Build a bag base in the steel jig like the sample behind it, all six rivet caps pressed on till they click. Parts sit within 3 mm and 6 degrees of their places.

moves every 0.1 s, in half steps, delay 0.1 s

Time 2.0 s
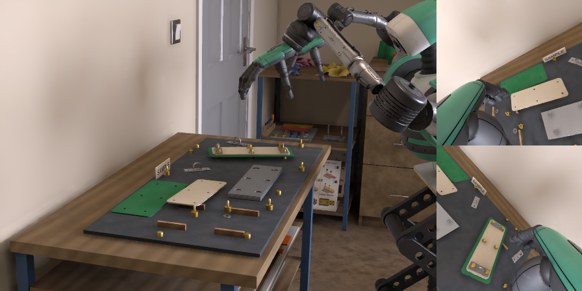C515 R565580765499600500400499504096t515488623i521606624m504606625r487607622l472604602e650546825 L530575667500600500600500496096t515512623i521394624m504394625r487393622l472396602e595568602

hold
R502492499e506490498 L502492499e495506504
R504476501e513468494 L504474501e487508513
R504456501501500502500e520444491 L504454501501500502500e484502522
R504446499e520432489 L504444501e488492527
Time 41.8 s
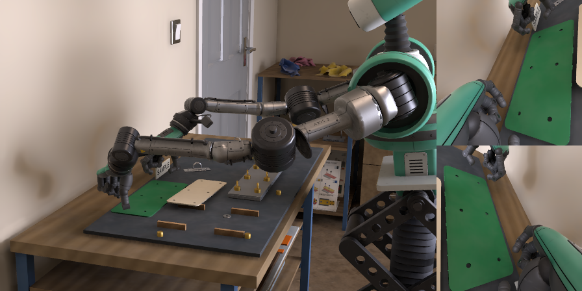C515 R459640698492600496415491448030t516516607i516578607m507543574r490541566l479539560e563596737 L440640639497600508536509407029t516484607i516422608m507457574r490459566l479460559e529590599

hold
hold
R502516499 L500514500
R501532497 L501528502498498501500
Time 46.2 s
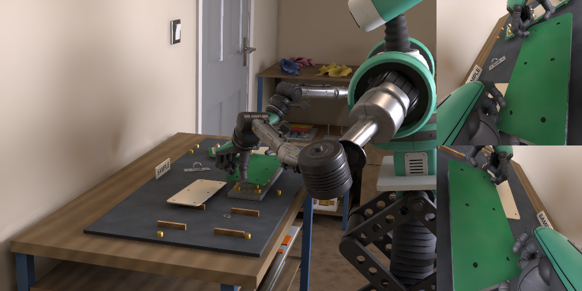C515 R529634727492600497417492446030t516516607i516578607m507543574r490541566l479539560e621595791 L512634672496600508538509408029t516484607i516422608m507457574r490459566l479460559e552594566

R500512487 L508512510
R499512490 L506512511t506498497
R499506490t505503497 L506508511
R500500487
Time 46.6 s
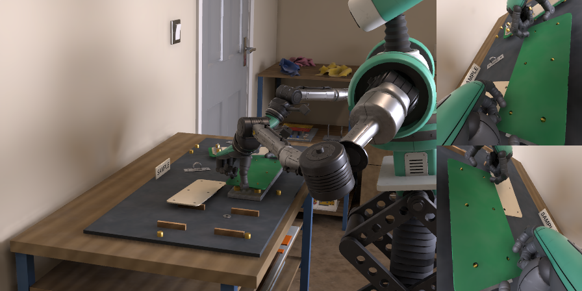C515 R529637727492600497416492446030t516516607i516578607m507543574r490541566l479539560e622596791 L512637672496600508538509408029t516484607i516422608m507457574r490459566l479460559e553595566

Lt506498497
Rt505502497
Lt505498497
R501500489496502506500 L507500508507498502500
R501504491491500511500 L507504508512498504500
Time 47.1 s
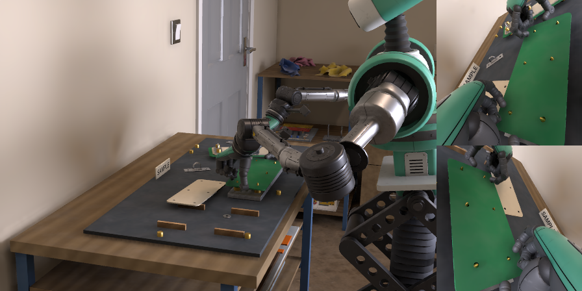C515 R529638727492600497416492446030t515516607i516578607m507543574r490541566l479539560e622596791 L512638672496600509538510408029t516484607i516422608m507457574r490459566l479460559e553595565

R504502494489500516500 L506502504517498507500
R506498498487502517500 L506500498522498508500
R506496504487502517500 L503498491521500506500t505499497
R506494511490502514500 L499496485516500505500
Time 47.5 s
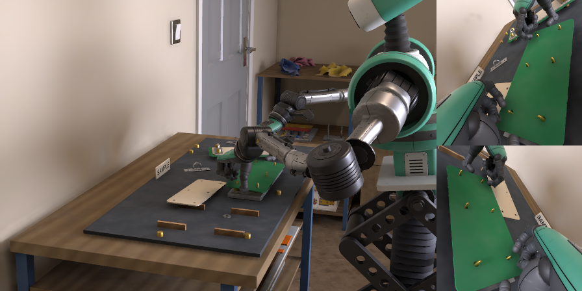C515 R530638728483598491418481446029t516517606i516578607m507543574r490541566l479539560e628594792 L512638671492598519538521410028t516483606i516422608m507457574r490459566l479460559e557593562

R508492516t502499498 L494492483t502501498
R506488519t499497500 L494488481t499503499
R504474513502500499500t496496501 L495476485497498499500t496503501
R497464503504500494500 L492466490493498498500t496503501
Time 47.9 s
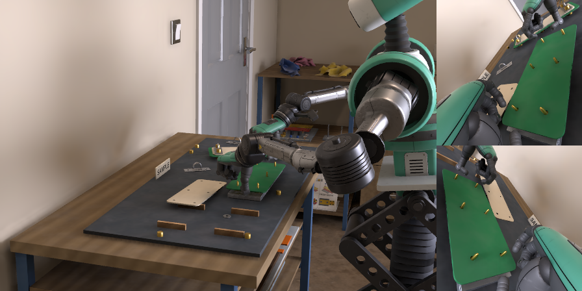C515 R531637731477596487419473448027t520519606i516578607m507543574r490541566l479539560e633589794 L511637668490596526537528411026t520481606i516422608m507457574r490459566l479460559e560588558

R471472484504500492500 L467472484491500497500
R443490462502500493500t499499500 L436488473489502498500
R425500447501500496500 L416498463489502498500
R420500443501502496500 L411500460487502498500
